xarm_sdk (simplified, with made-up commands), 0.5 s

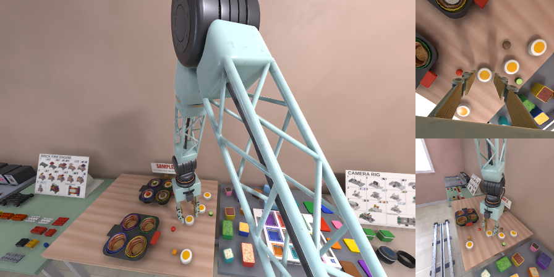R 546 377 905, 0 0 -100, 51 -86 0, 61. Base. Camera 71 220 1598, 89 11 -44, 12 -99 0
arm.set_servo_cartesian([546.3, 377.4, 905.5, 180.0, -0.1, 30.4])
arm.set_gripper_position(292)
base.move(0.0, 0.0, 0.0)

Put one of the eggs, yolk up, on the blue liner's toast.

arm.set_servo_cartesian([545.8, 377.4, 885.5, 180.0, -0.1, 30.4])
